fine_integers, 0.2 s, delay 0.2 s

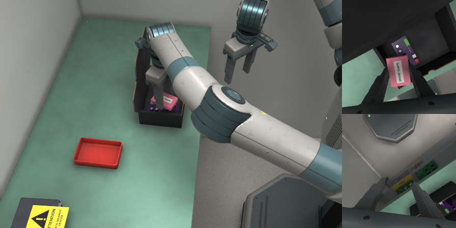R 431 -150 145, 3 -7 -100, 67 75 -3, 70. L 650 -24 106, -1 1 -100, -27 -96 0, 50. Base. Camera 449 742 1029, 14 -60 -79, -97 -22 0
43108,-15048,14526,11001,28853,-765,7000,64967,-2425,10572,-31075,4320,178,5020,0,0,0

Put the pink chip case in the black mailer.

43103,-15091,14542,11001,28848,-759,7000,67080,-13427,10171,-31395,-1335,24,4539,15,23,-4
